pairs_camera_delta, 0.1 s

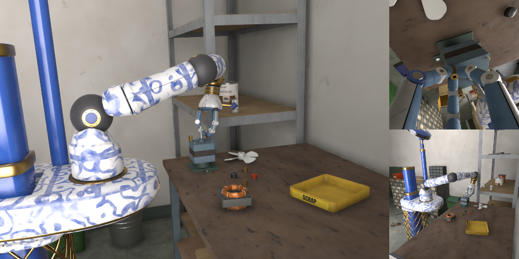R 51 14 1323, -10 99 -5, -48 -9 -88, 8, tips 0 -11 145, 9 7 145, -12 5 146. Base. Camera 420, -5 -98 -21

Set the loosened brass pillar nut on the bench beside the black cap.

position x=-1 y=-3 z=-1 rotation rx=+1.1 ry=-11.5 rz=+0.4 grip=-8 thumb thumb_x=+0 thumb_y=+11 thumb_z=-6 index index_x=-11 index_y=-11 index_z=-7 middle middle_x=+12 middle_y=-6 middle_z=-6 | base forward=+0 left=+0 turn_left=+0.0
